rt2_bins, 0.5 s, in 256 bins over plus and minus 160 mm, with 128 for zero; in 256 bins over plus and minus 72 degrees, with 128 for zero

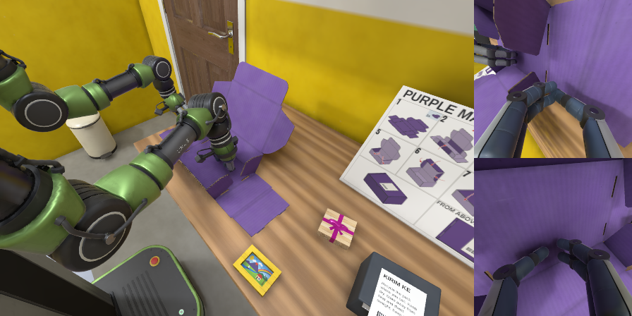R 517 -16 845, 20 39 -90, 5 91 41, 12, tips 0 -15 145, 12 14 147, -12 14 147. L 527 186 860, 16 -71 -69, 0 70 -71, 0, tips 0 5 144, 12 -3 146, -12 -3 146. Base. Camera 247 -448 1371, 42 56 -71, 78 -63 -3

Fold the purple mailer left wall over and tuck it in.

0 128 128 128 128 128 128 171 128 128 128 128 128 128 128 128 128 110 190 146 109 134 119 156 128 152 129 128 103 128 128 103 128 128 128 128
